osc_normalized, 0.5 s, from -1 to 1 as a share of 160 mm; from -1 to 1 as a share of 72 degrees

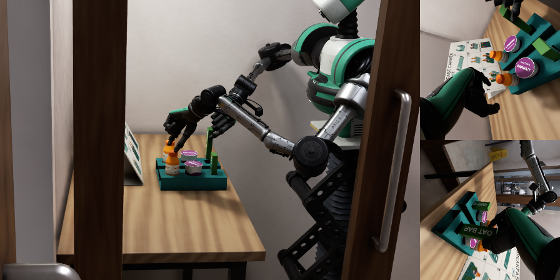R 419 -94 142, 71 2 -70, -3 100 0, 18, tips 15 24 125, 15 69 126, 6 45 63, -10 43 56, -22 41 51. L 558 63 151, 46 11 -88, -24 97 0, 32, tips 15 -15 124, 15 -79 125, 7 -44 75, -10 -40 66, -21 -39 60. Base. Camera 702 1785 699, -14 -95 -29, -99 13 6

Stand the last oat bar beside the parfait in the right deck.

[0.003, 0.014, -0.042, 0.006, 0.028, -0.006, 0.94, 0.000, 0.000, 0.000, 0.000, 0.000, 0.000, 0.000, 0.000, 0.000, 0.000, 0.000, 0.000, 0.000, 0.000, 0.000, 0.000, 0.000, 0.000, 0.000, 0.000, 0.000, 0.34, 0.000, 0.000, 0.000, 0.000, 0.000, 0.000, 0.000, 0.000, 0.000, 0.000, 0.000, 0.000, 0.000, 0.000, 0.000, 0.000, 0.000, 0.000]
